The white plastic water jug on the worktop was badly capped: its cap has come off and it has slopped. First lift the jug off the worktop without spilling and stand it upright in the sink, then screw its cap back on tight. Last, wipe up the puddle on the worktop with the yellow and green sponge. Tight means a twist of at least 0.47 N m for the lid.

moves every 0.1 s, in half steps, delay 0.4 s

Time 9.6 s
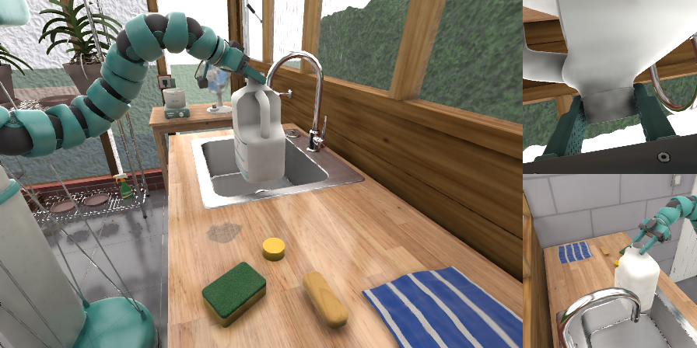C529 R499525446572552546446500584046e409526418

R477572512501498493500
R485580501
R487582498
R491578496e495578478
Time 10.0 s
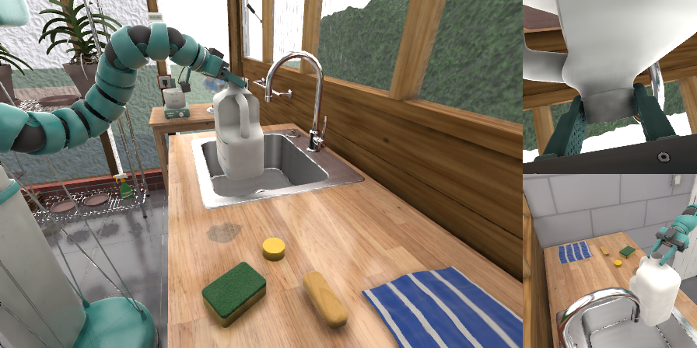C529 R482531459569551551441498581046e397531433

R490578494e494580476
R490578494e487564480
R491578496e483548486
R491574496e485544485
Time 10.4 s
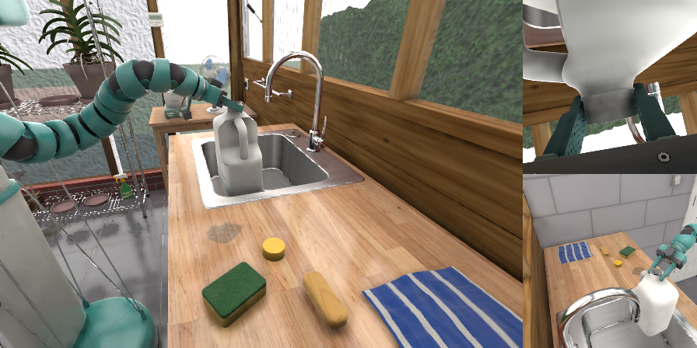C529 R481551460570549552441500581046e389545435

R489570497501498502500e485540485
R492556498e491530487
R492538498e494522489
R492518498e499512494
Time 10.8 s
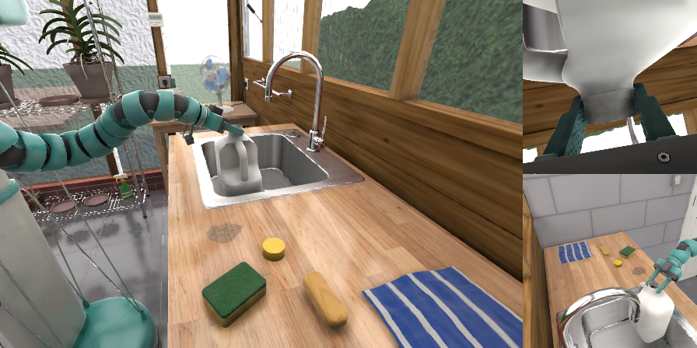C529 R480570459570549551441501581046e385561431

R493502499e503502496
Re504498498
hold
hold
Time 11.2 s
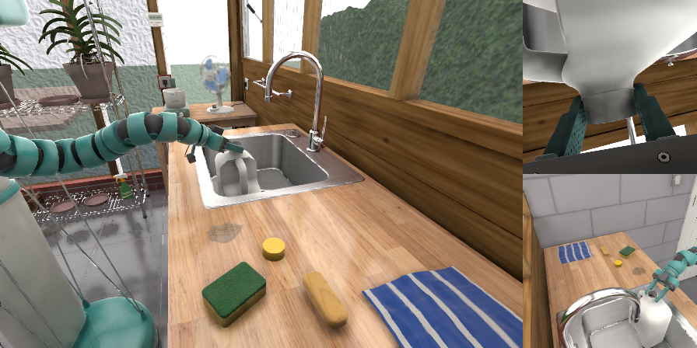C529 R480583458570549552441500580046e382570428

hold
R496488500
R498490501
R496500500
